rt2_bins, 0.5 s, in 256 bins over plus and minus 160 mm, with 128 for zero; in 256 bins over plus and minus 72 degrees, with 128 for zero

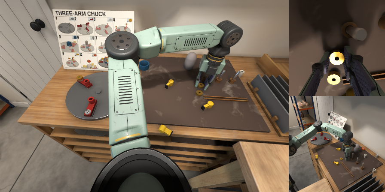R 651 -313 893, 0 0 -100, -33 -95 0, 28. Camera 232 -5 1337, 63 -4 -78, -6 -100 0

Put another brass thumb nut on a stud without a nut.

0 135 185 164 128 128 157 213
